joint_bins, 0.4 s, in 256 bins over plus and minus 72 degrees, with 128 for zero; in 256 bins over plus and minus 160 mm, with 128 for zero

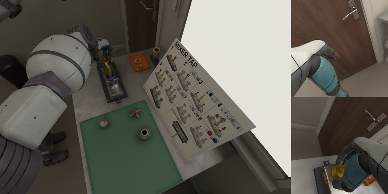R joints 147 40 -109 112 84 -47 31, 728 -6 73, 1 -1 -100, 70 72 0, 42, tips 21 27 153, 34 89 155, 9 89 154. L joints 90 67 -19 108 69 -96 24, 706 476 205, 0 0 -100, -100 0 0, 119, tips 22 14 152, 30 -130 154, 6 -130 154. Torso joints 281. Base. Camera 691 -611 618, 23 47 -85, 91 -41 2

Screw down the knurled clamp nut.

107 128 152 113 165 113 48 90 128 128 128 128 128 128 128 128 128 128 128 128 128 128 128 128 255 128 128 128 128 128 128 128 128 128 128 128 128 128
